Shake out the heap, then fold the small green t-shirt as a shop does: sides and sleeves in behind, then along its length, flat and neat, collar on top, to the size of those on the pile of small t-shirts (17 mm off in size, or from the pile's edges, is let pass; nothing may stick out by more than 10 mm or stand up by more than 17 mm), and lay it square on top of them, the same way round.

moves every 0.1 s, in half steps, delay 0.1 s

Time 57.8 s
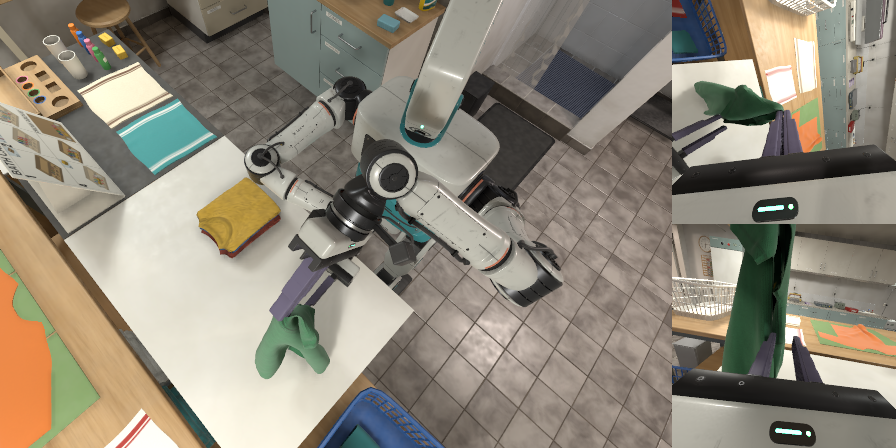C564 R486696291437509423422500563031e464682381 L486633278449568447450427454002e582626294

hold
hold
hold
hold
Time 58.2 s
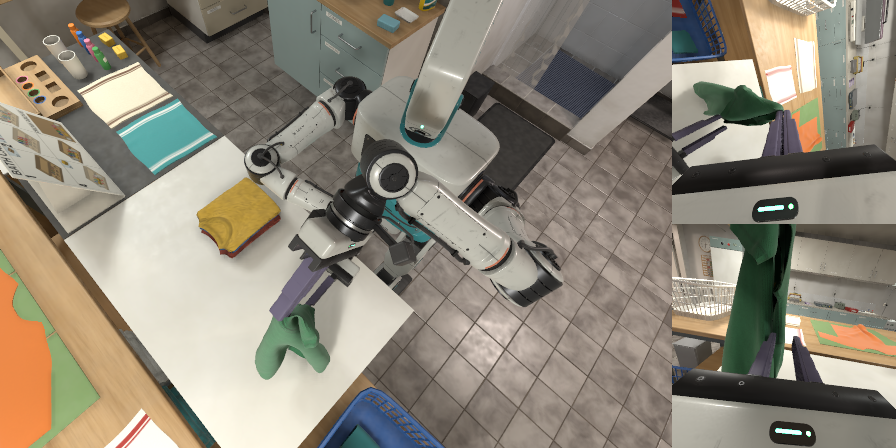C564 R486696291437509423422500563031e464682381 L486633278449568447450427454002e582626294

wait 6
R507500493500502500504
R512500488500504500508
R514500486
R514500486500502500512
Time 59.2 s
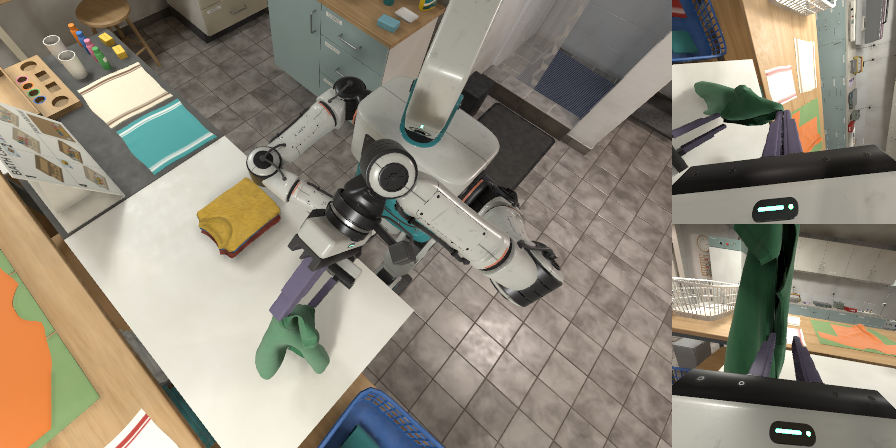C564 R488696290436509424423500564031e466682379 L486633278449568447450427454002e582626294

R512502486500502500500
R512502486500502500500
R507500491
hold
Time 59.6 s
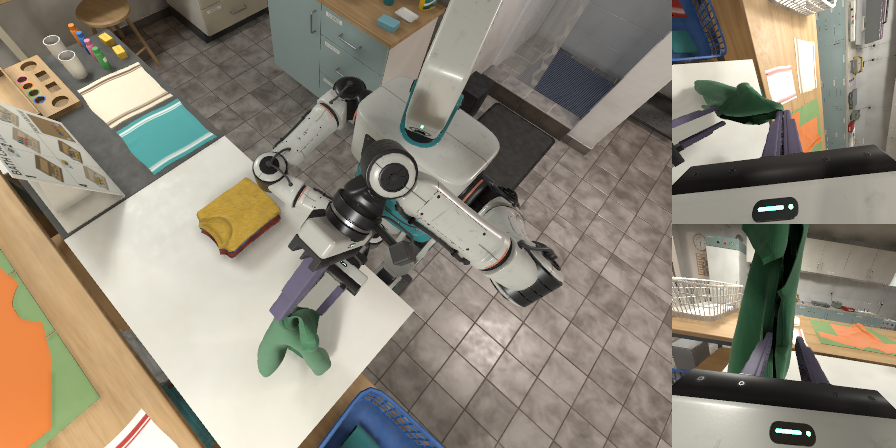C564 R490697286435509425425500566043e470683375 L486633278449568447450427454002e582626294

hold
hold
hold
hold
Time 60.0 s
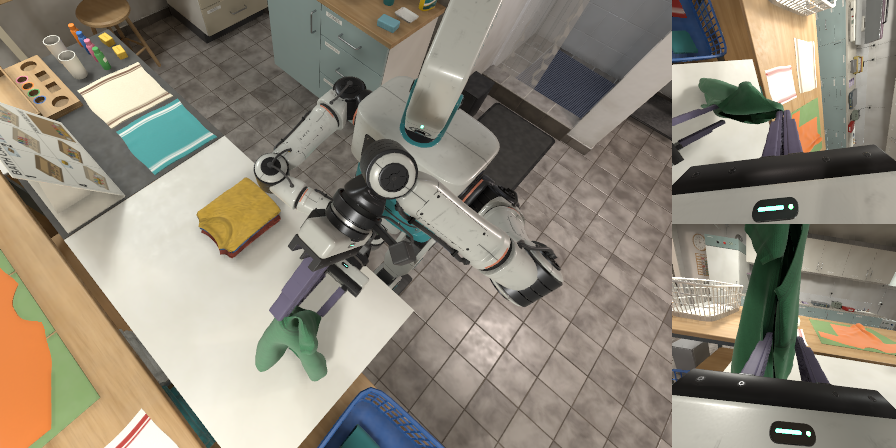C564 R491696286435509425425500566043e470683375 L486633278449568447450427454002e582626294

hold
hold
hold
hold
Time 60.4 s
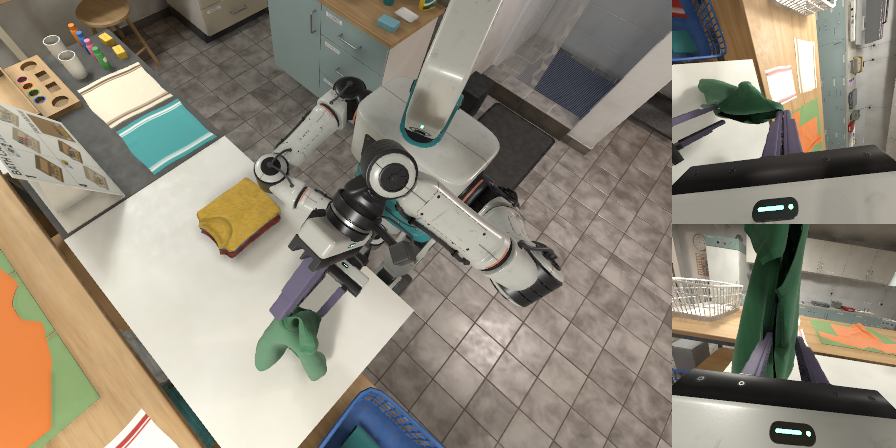C564 R491696286435509425425500566043e470683375 L486633278449568447450427454002e582626294

hold
hold
hold
hold
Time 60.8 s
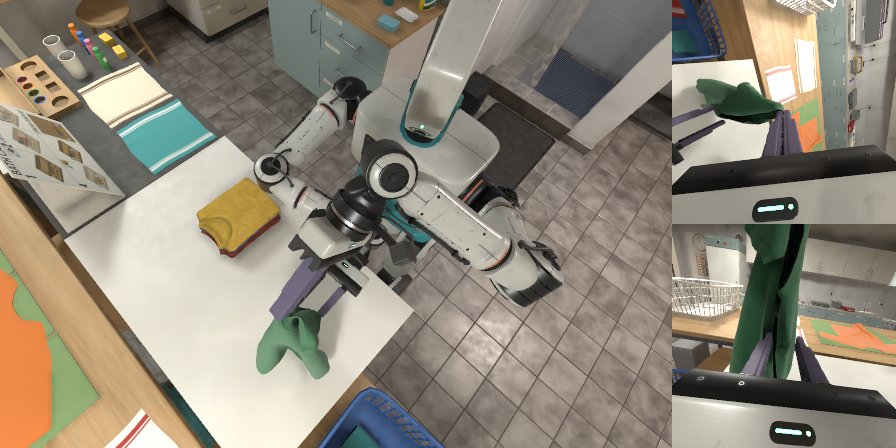C564 R491696286435509425425500566043e470683375 L486633278449568447450427454002e582626294

hold
hold
R495502493
R488504486
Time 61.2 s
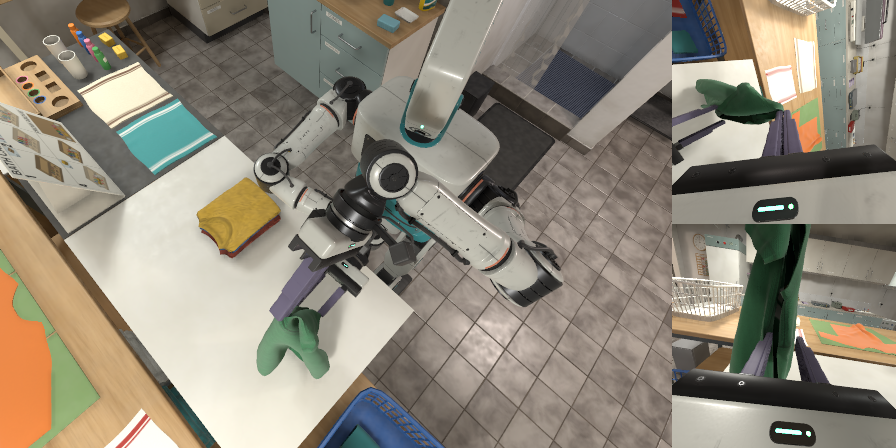C564 R490696286435509425424500566043e470683375 L486633278449568447450427454002e582626294

R483504482
R483502484
R490502489
hold
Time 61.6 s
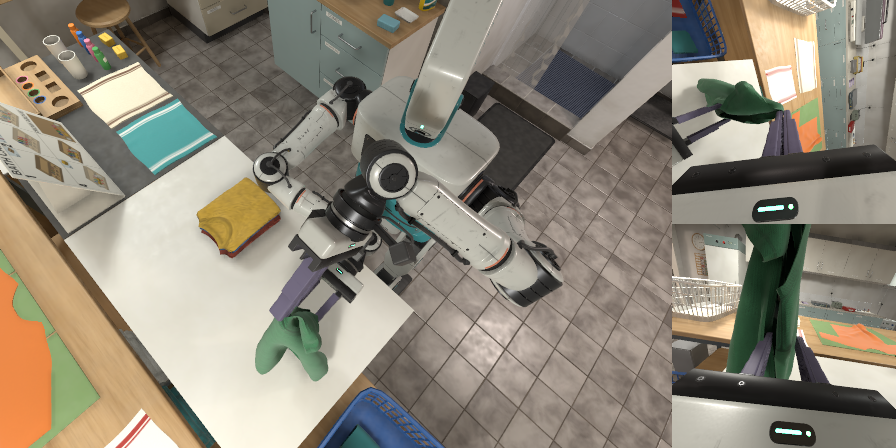C564 R487697282434509425425500566043e470683376 L486633278449568447450427454002e582626294

R502500500
R502500500500500500489
hold
hold
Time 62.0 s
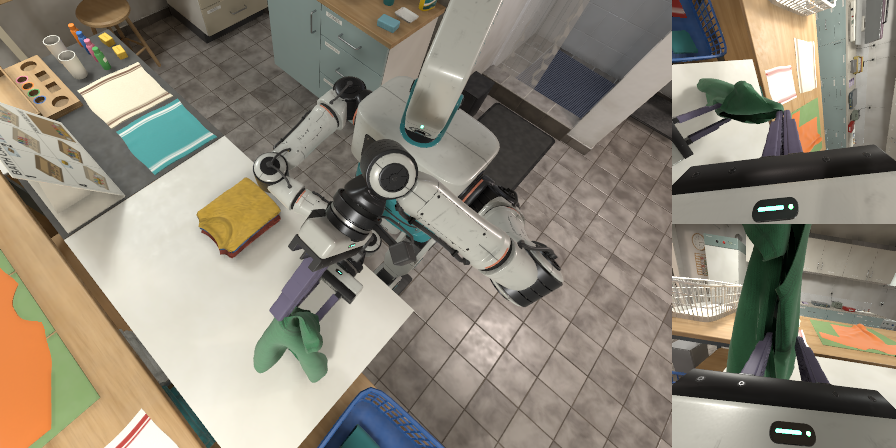C564 R487697282435509425425500566043e470683376 L486633278449568447450427454002e582626294

hold
hold
hold
R498500500500500500490
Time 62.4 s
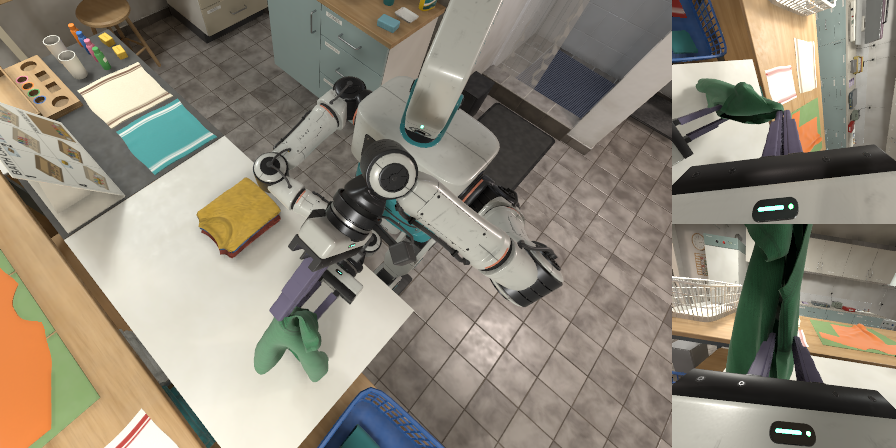C564 R487697282435509425425500566032e470683376 L486633278449568447450427454002e582626294

hold
hold
hold
hold
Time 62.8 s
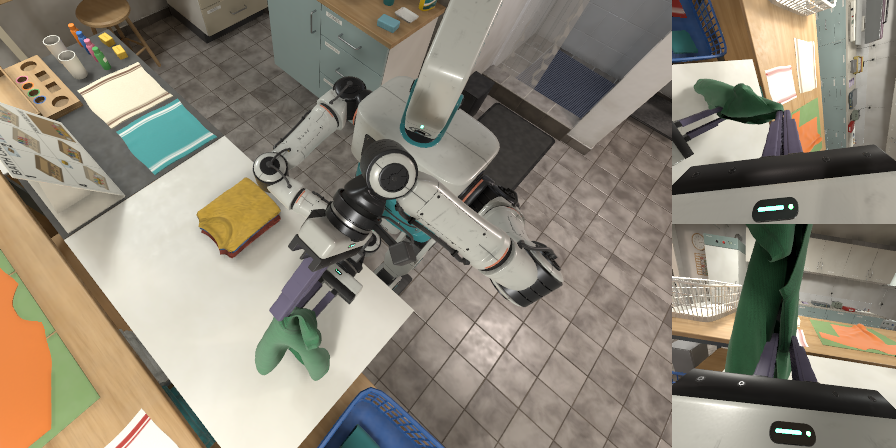C564 R487697282435509425425500566022e470683376 L486633278449568447450427454002e582626294

hold
hold
hold
hold
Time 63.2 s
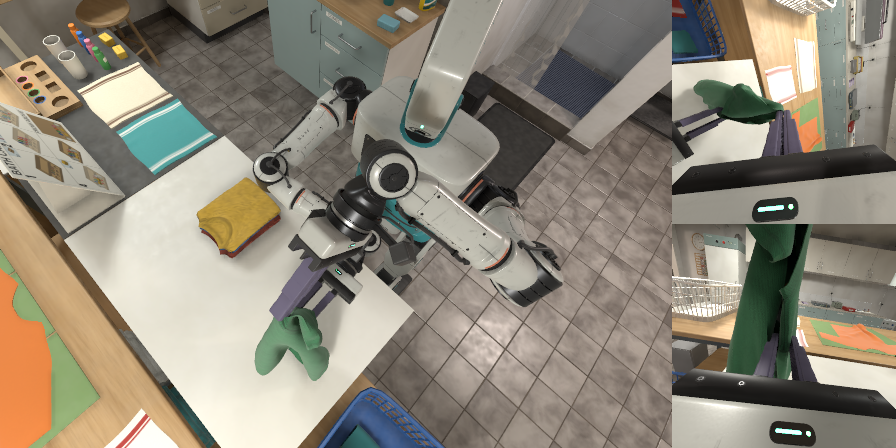C564 R487697282435509425425500566022e470683376 L486633278449568447450427454002e582626294

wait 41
R500500500500500500490
hold
hold
hold
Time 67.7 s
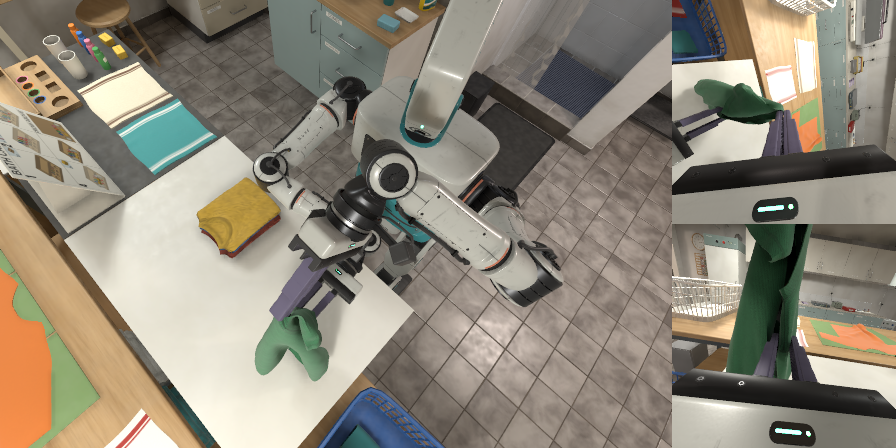C564 R487697282435509425425500566022e470683376 L486633278449568447450427454002e582626294

hold
R500500500500500500497
hold
R500500500500500500504
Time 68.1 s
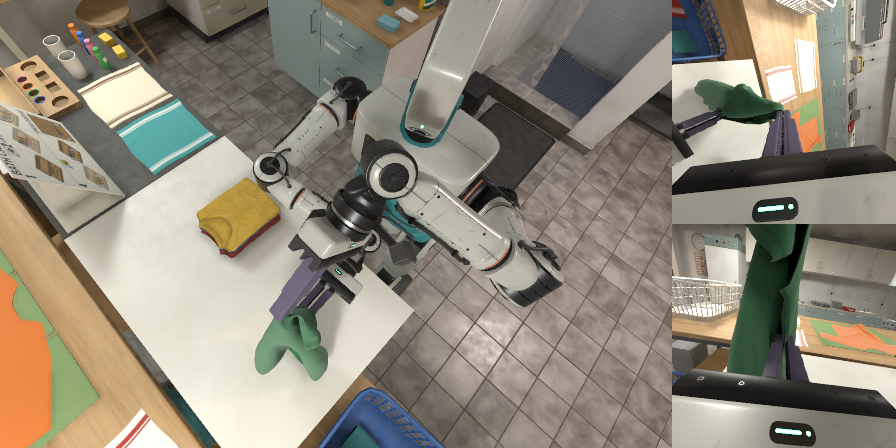C564 R487697282435509425425500566007e470683376 L486633278449568447450427454002e582626294

R500500500500500500495
R498500500
hold
R500500500500500500495
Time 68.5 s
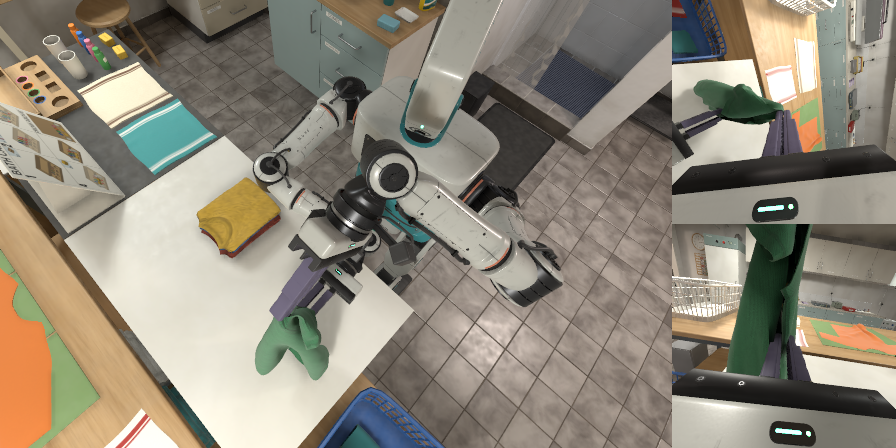C564 R487697282435509425425500566011e470683376 L486633278449568447450427454002e582626294

R500500500500500500495
hold
hold
hold
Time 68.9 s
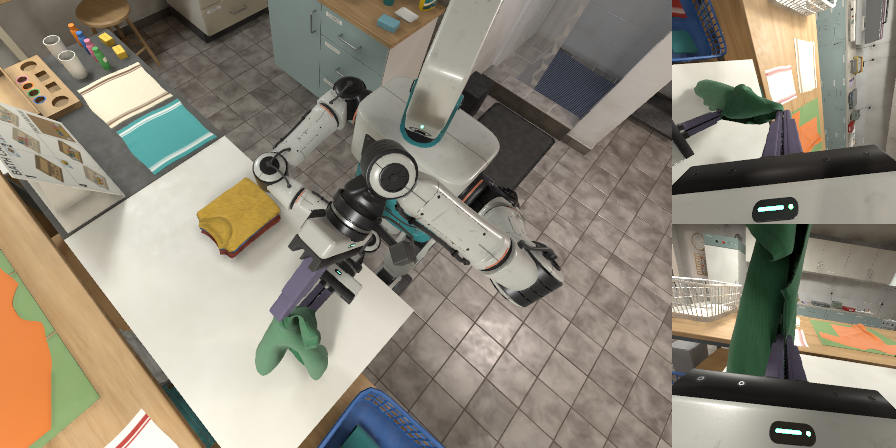C564 R487697282435509425425500566003e470683376 L486633278449568447450427454002e582626294

hold
hold
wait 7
R490492514500484500500 L506500499
R480486529500470500500 L512502496
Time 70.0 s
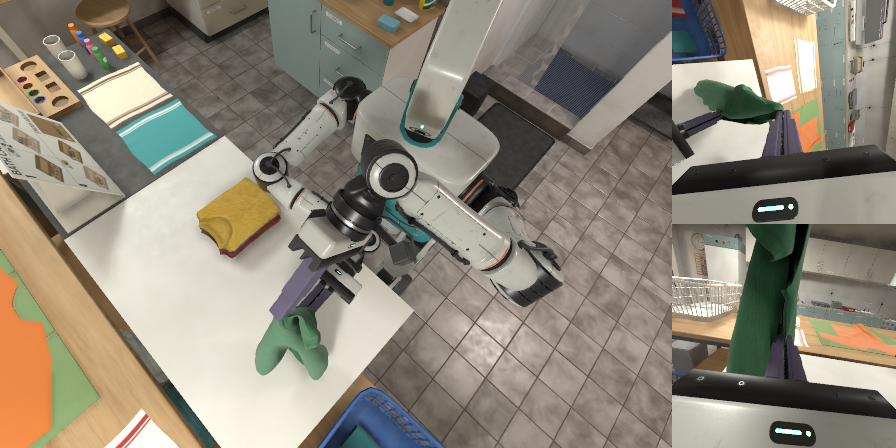C564 R487697282435509425425500566003e470683376 L486633278449568447450427454002e582626294

R476484538500464500500 L510502498
R480484538500464500500 L510502498
R480482538500464500500e431468614 L514502496
R480482540500462500500e446472620 L514502496
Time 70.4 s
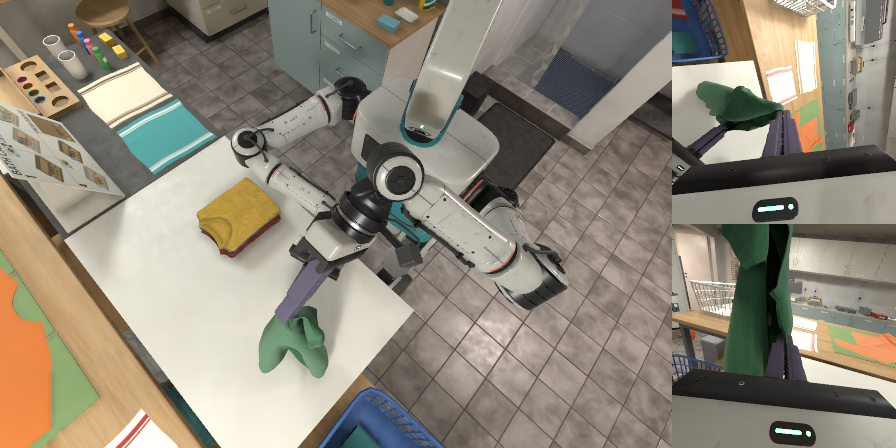C564 R482694289455509411411500545003e453679395 L489633277449568447450426454002e585626293

R480484540500462500500e455476626 L512502496
R480486540500464500500e469480622 L512504496
R481478535502464502500 L514504496
R483468531505464503500 L514500496
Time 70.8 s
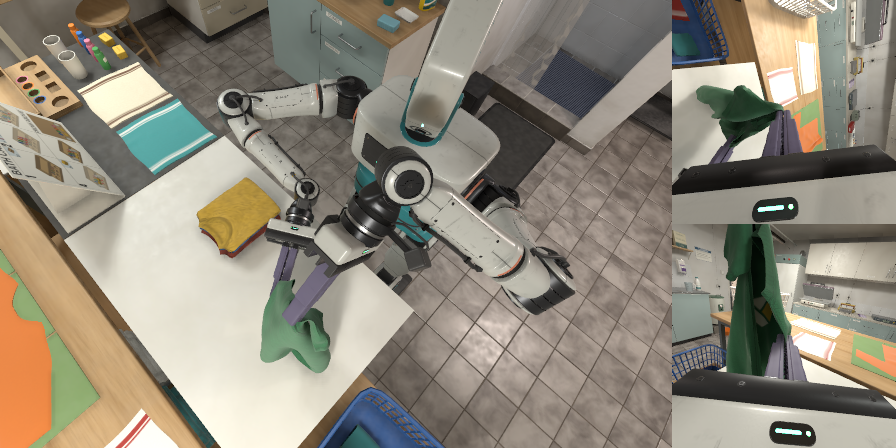C564 R477691298481509402402500519003e443673422 L491634276449568447450427454002e587627291

R482466529505464505500 L514502496
R480468529507464505500 L512502496
R481466531507466503500 L512504496
R483464531505466503500 L512502496
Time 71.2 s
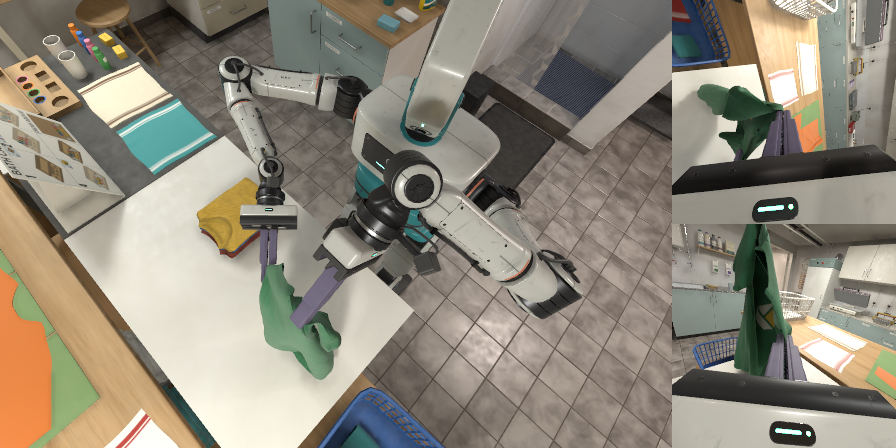C564 R473684305508513401400496492003e443665442 L494635275449568447450427454002e590627290

R483466531505464503500 L514502496
R483466531507466505500 L514502496
R488470524508482515500 L510504496
R492472513510498527500 L506504499
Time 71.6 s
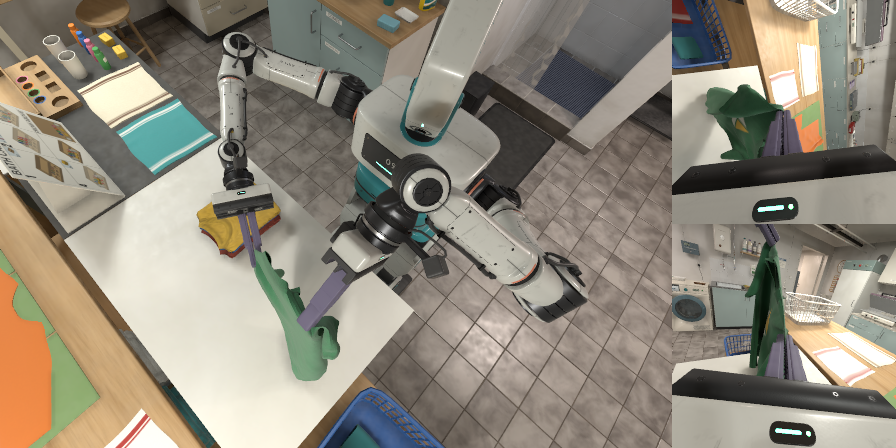C564 R469676312532517407406495467003e446654449 L497635275449568447450427454002e592628288

R493472507511506533500 L508502499
R489472508511508533500 L508502499
R489472508511508531500 L506504499
R489470508511508531500 L506504499
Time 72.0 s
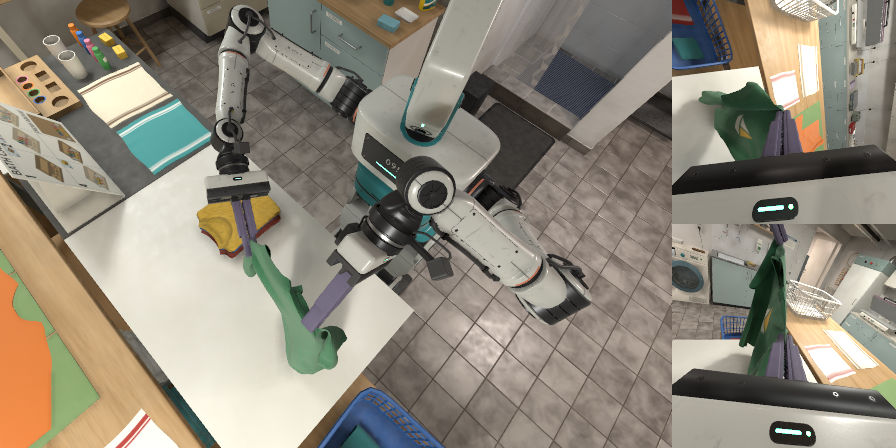C564 R466669315525531408409476467003e453637451 L498636274449568447450427454002e594629288

R489470508511508533500 L506504499
R489470508509508533500e555438500 L506504499
R487470510509506531500e547454503 L506504499
R487470510511506531500e543460501 L504504501
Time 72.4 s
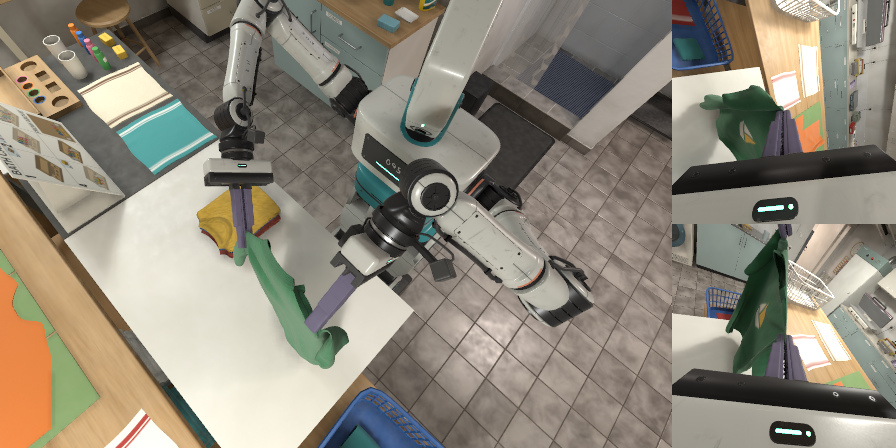C564 R464663316511542410415457470003e464621451 L500637274449568447450427454002e595629287

R487468508511508533500e540464500 L506502501
R489468508511508533500e542464497 L508504499
R490470504517510530500e548460486
R492472499522510527500e550460472 L502502500
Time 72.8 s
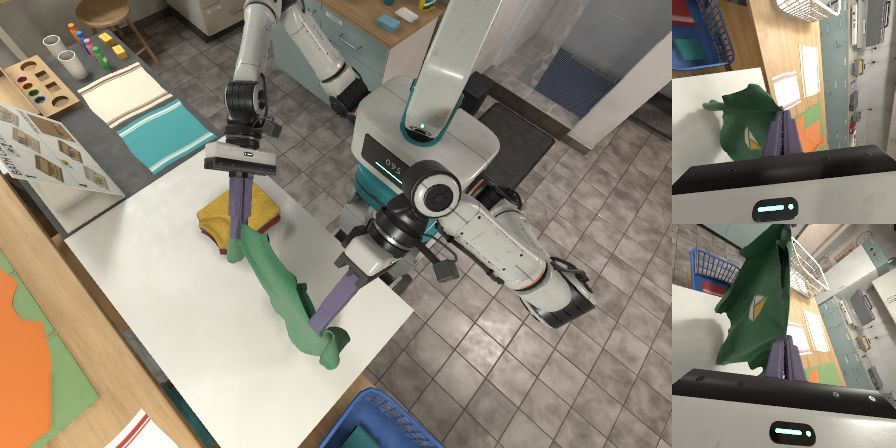C564 R461656318495550413426440470003e473613451 L501638274449568447450427454002e596630287

R493474497524510525500e547464466 L504502499
R494472499522512525500e543468465 L504502499
R494472501522512525500e539474464 L504502501
R494470499522510525500e534480460
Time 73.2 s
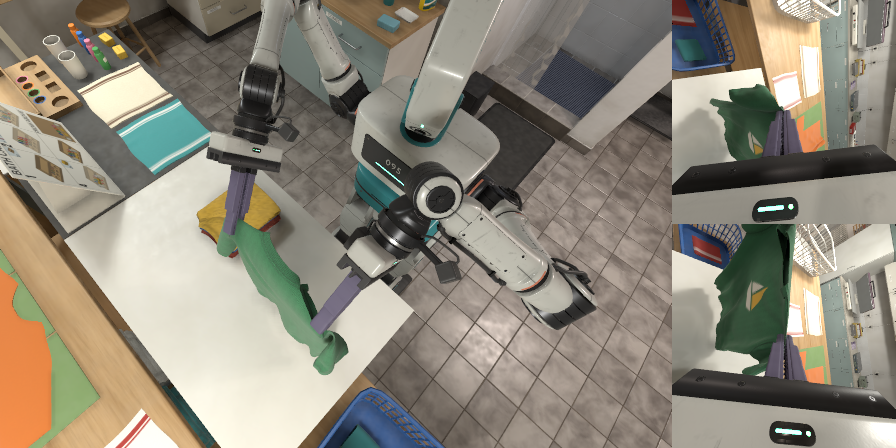C564 R459650318477561424436432464003e483605444 L502638274449568447450427454002e597630286

R494470499524510525500e530484457 L502502500
R494470499524512527500e527486453 L504502499
R494470499522512527500e525488452 L504504499
R496472501522510523500e523492456 L504504499
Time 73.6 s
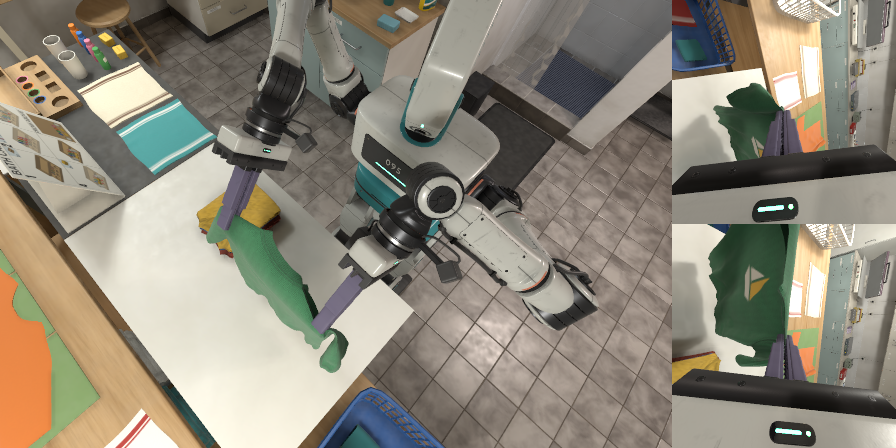C564 R458643318459568439446428456003e490601435 L502639274449568447450427454002e597631286

R498482500512506514500e514496472
R498494500e505500491 L500500500
Re502500500
R498500500500500500500
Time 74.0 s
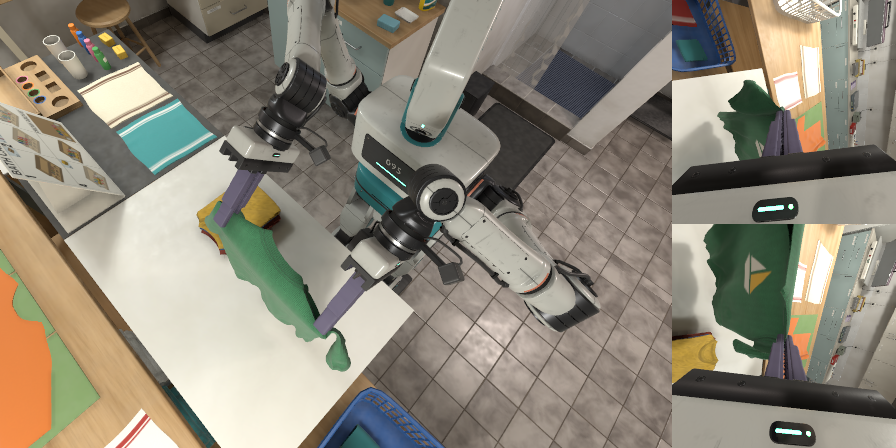C564 R458639318449568448452427451003e493600428 L503639274449568447450427454002e598631286

R500500500
hold
hold
hold
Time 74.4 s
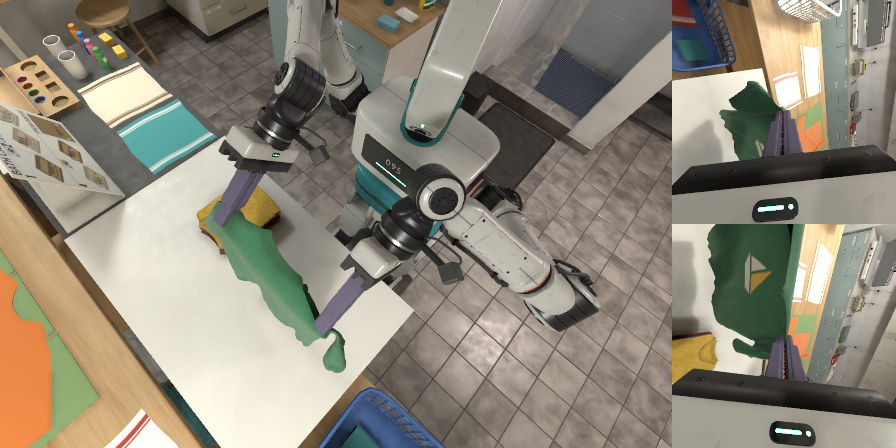C564 R457639318449568448452427451003e493600428 L503639274449568447450427454002e598631286

hold
hold
hold
hold
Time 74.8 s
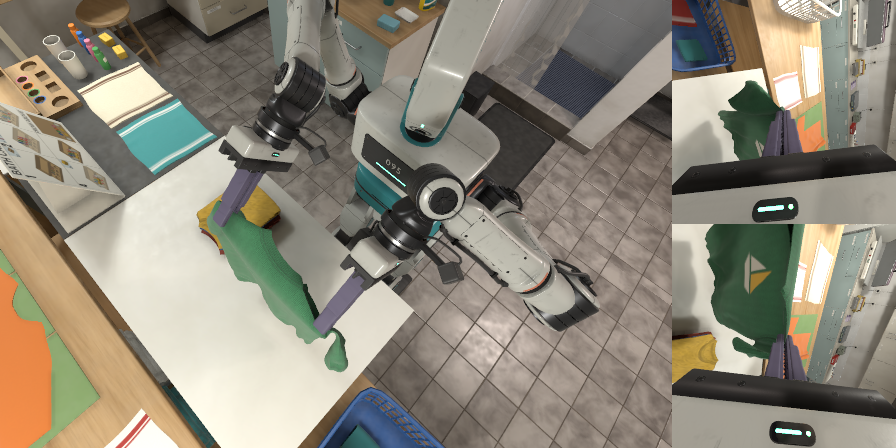C564 R457639318449568448452427451003e493600428 L503639274449568447450427454002e598631286

hold
hold
R495490493 L495490495
R466438463493498507500e464518463 L464440463495500507500
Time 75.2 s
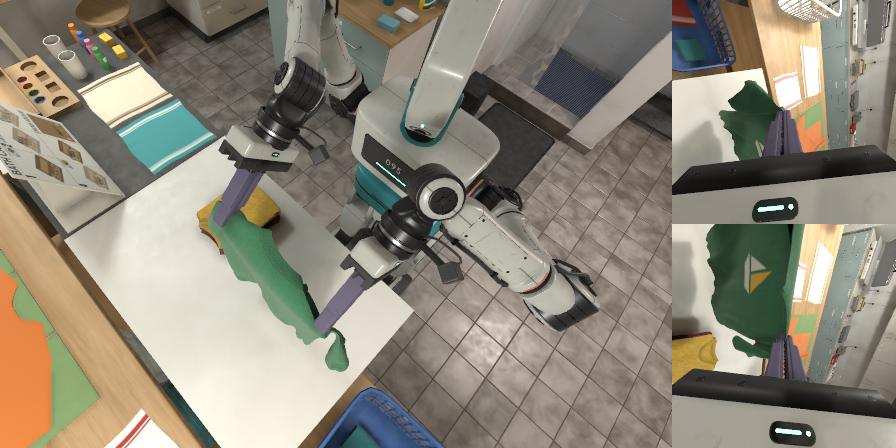C564 R457639318449568448452427451003e493600429 L503639274449568447450427454002e598631286

R440402439490498512500e435538433 L437402437490500512500
R461502472500502500500e425544461 L466498467498498500500
R506616513509502491500e434536506 L512610512507498491500
R497548494500500500500 L499550494500500500500
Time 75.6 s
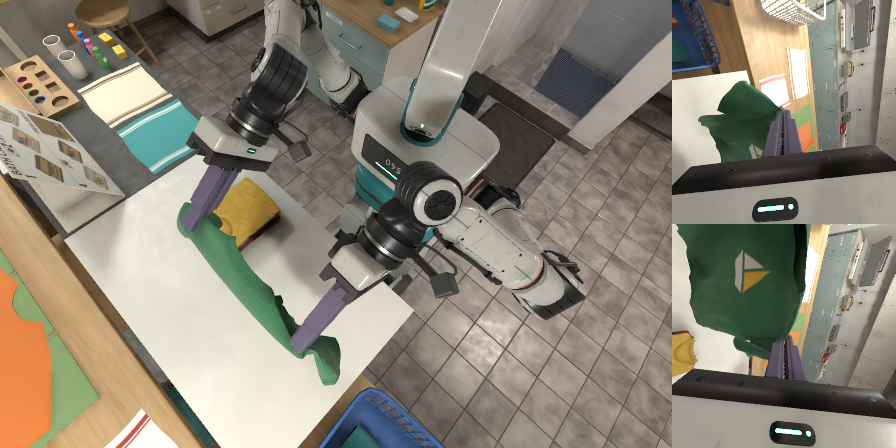C564 R449631311447566446454425453003e482607420 L495631267447565446452424455002e591628289

R456414450488500512500 L456416450488500512500
R455420456 L457418456
R503560508507500493500 L503556508507500493500e512514488
R524598523511500490500 L524598523511500490500
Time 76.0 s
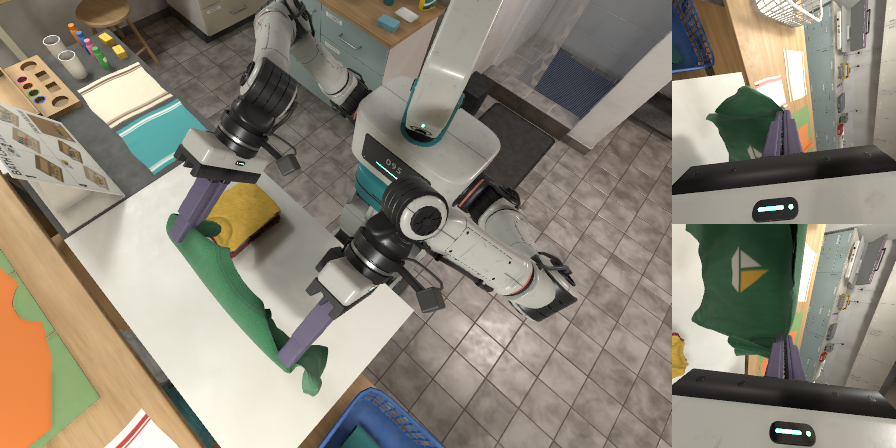C564 R445628305445562444456422456003e479610415 L490628261446562444454422458002e588629289

R488492486498500502500 L489494483498500502500
R447390446486500514500 L449390447488500512500
R462444465493500507500 L462442465
R510572513507500495500e487504518 L510572513505500495500
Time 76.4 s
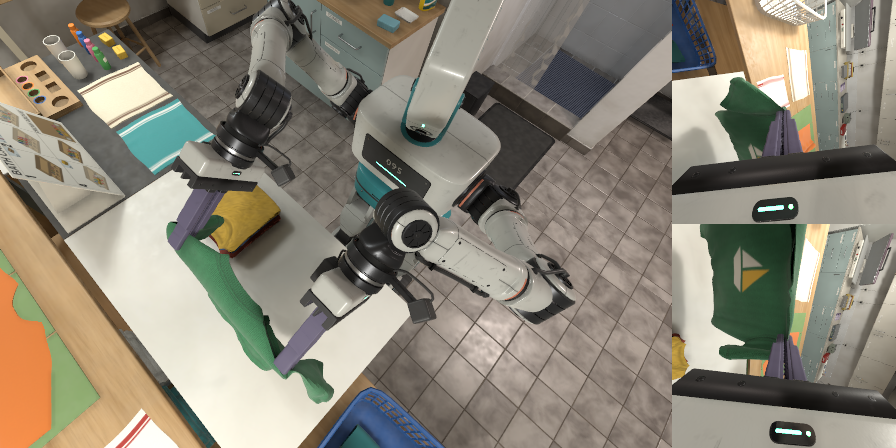C564 R442629302445562444457421456003e479611412 L487629258445562444454422458002e586629290

R526610524509500493500e479504534 L526610522509500491500
R500540498502500498500e490506504 L501542496502500498500
R477486479498500502500e501506480 L479486479498500502500
R483484484 L482484487
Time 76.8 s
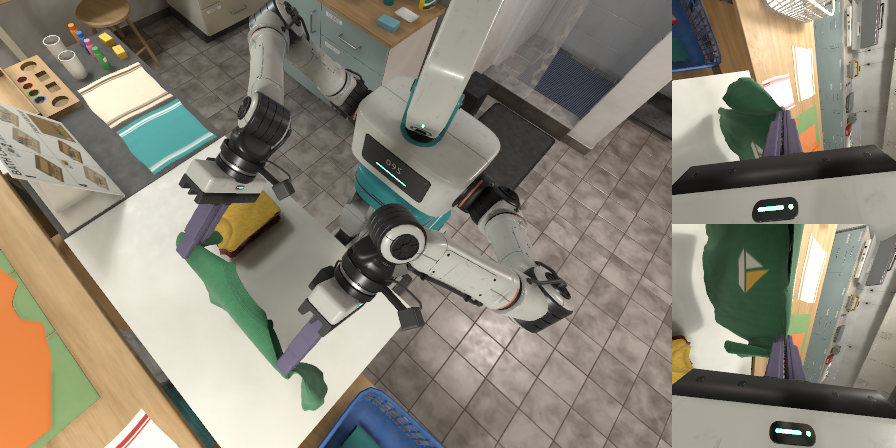C564 R443641303447565446455424454003e476612414 L488641259447565445452424456002e589634286

hold
L502498500
R502500502498500500500
R500500500
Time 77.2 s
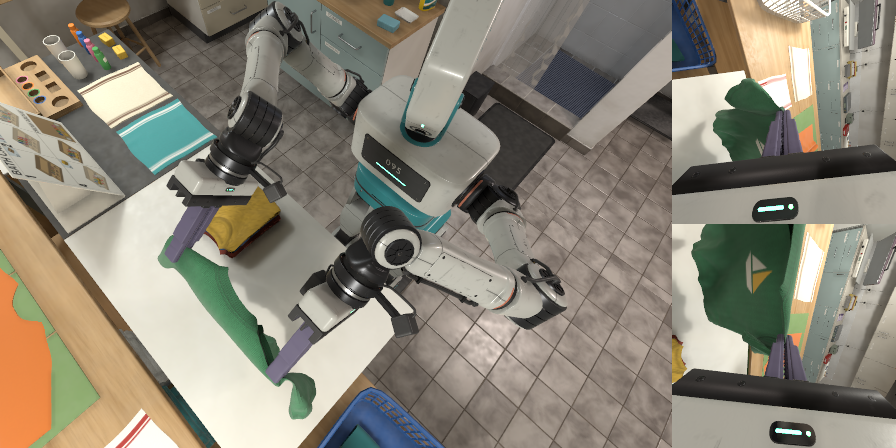C564 R441639301446564446455423454003e476613411 L486639257447564445453424456002e587633287

R498500500
hold
hold
hold
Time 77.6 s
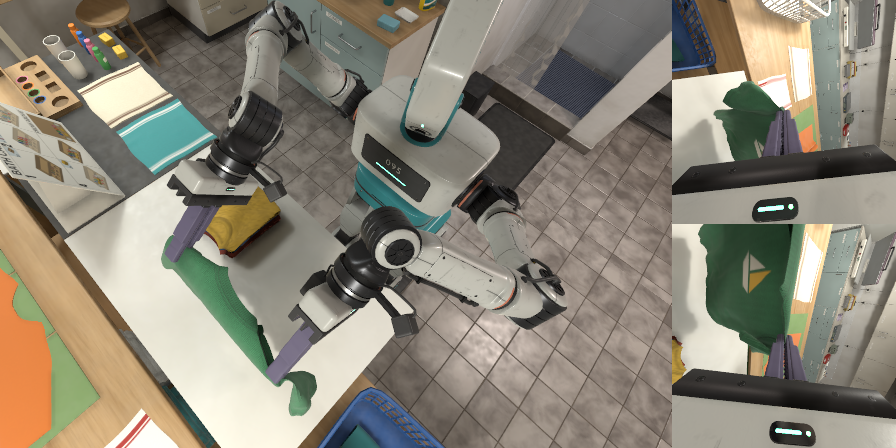C564 R441639301446564445455423454003e476613412 L486639257447564445453423456002e587633287

hold
hold
hold
hold
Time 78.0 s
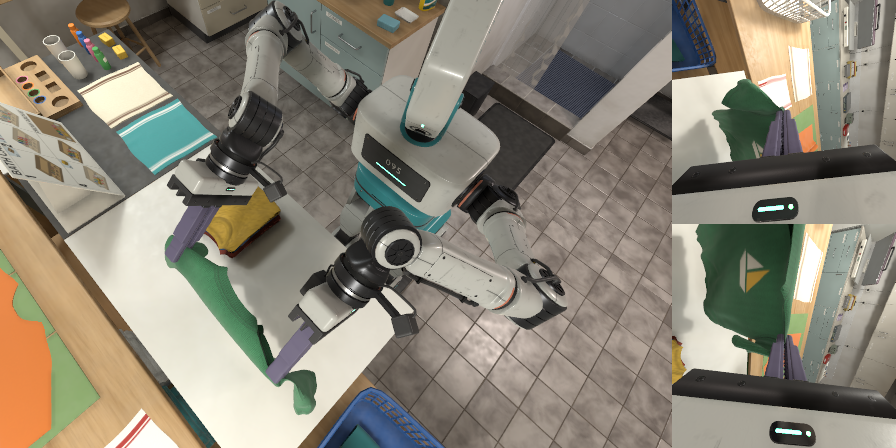C564 R441639301446564445455423454003e476613412 L486639257447564445453424456002e587633287

hold
hold
hold
hold
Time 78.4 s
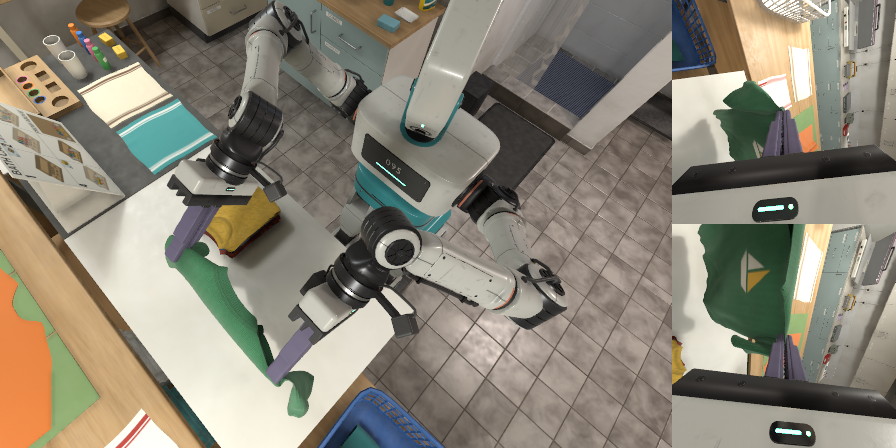C564 R441639301446564445455423454003e476613412 L486639257447564445453424456002e587633287

hold
hold
hold
hold
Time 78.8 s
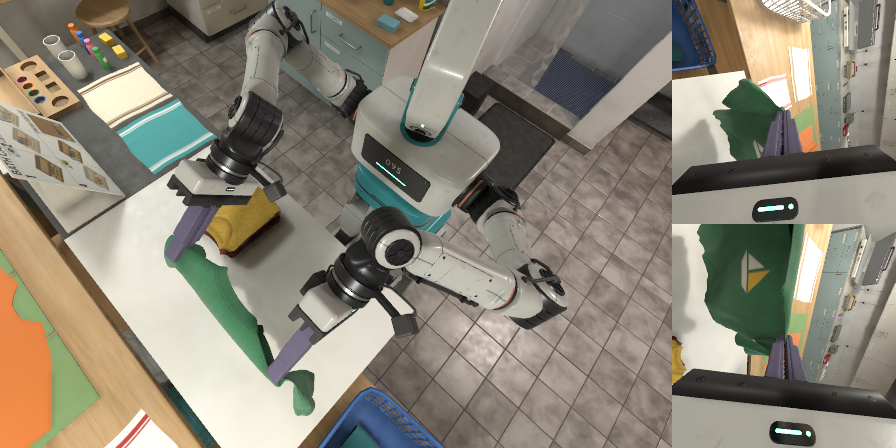C564 R441639301446564445455423454003e476613412 L486639257447564445453424456002e587633287

hold
hold
hold
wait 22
R488504488 L490502487498500502500
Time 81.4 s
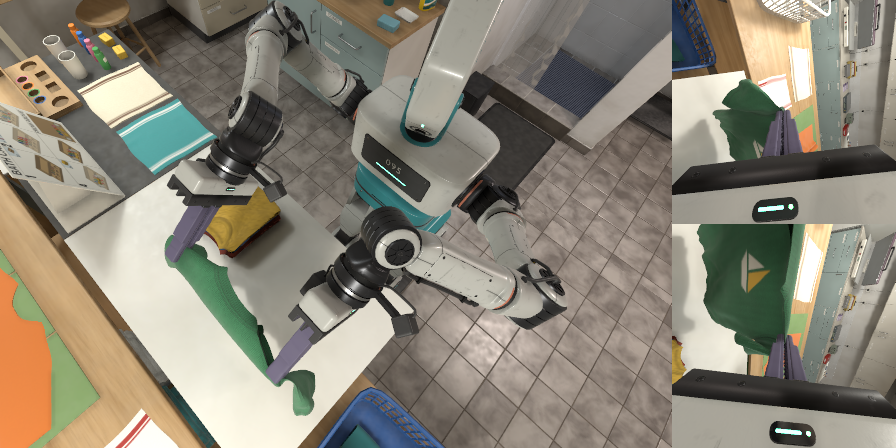C564 R441639301446564445455423454003e476613412 L486639257447564445453424456002e587633287

R478510475496500503500 L478502475496500503500
R473514468495500505500 L471504470494500503500
R471512470497500505500 L473504470495500505500
R473508472497500505500 L473502472495500505500
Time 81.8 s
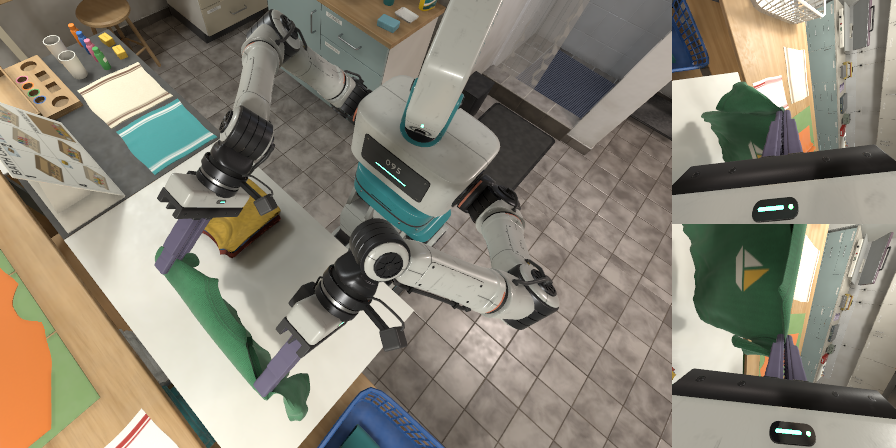C564 R436641296445562444457421456003e475615409 L481640252445562444454421458002e584634287

R475510471495500505500 L473502470495500505500
R473512472495500505500 L473504470497500505500
R472514474497500505500 L476506473497500505500
R481532481 L481524481
